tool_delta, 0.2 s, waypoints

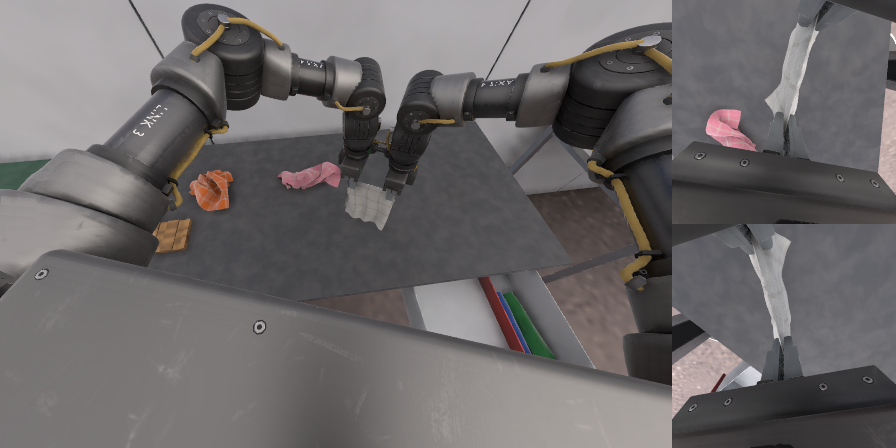R 160 527 401, -1 100 0, 38 1 93, 3. L 54 527 445, 1 100 0, -37 0 -93, 4. Base. Head 12 60. Camera 1522, 0 87 50, 100 0 0

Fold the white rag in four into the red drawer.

R499500500500500500497 L501500499500500500496 B500500442
